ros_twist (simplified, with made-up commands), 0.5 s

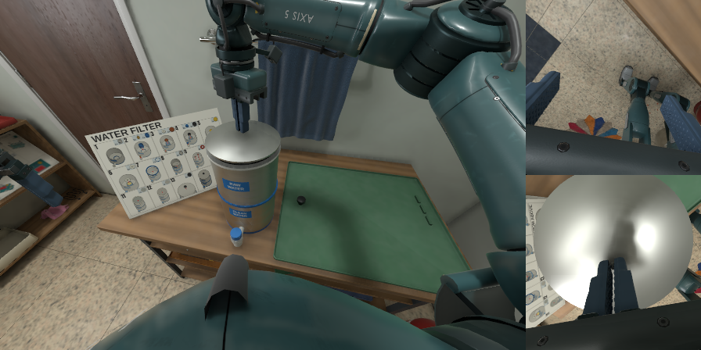R 489 -16 353, 0 0 -100, -77 -63 -1, 5. L 351 398 304, 1 0 -100, 18 -98 0, 110. Base. Head -8 45. Camera 110 -11 563, 70 -10 -70, -14 -99 0

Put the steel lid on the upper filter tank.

right_twist: {linear: {x: 0.000, y: -0.001, z: -0.025}, angular: {x: 0.00, y: 0.00, z: 0.00}}
right_gripper: {position: 0.000}
left_twist: {linear: {x: 0.000, y: 0.000, z: 0.000}, angular: {x: 0.00, y: 0.00, z: 0.00}}
left_gripper: {position: 0.110}
cmd_vel: {linear: {x: 0.000, y: 0.000}, angular: {z: 0.000}}
head: {pan: 0.00, tilt: 0.00}
